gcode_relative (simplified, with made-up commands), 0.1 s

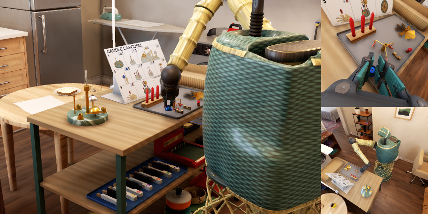R 605 -95 80, 56 -43 -71, -60 -80 0, 14. Base. Camera -852 1111 708, 74 -59 -33, -62 -79 2

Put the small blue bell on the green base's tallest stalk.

G91 G1 X3.5 Y9.8 Z18.7 A0.0 B0.0 C1.2 S0.0
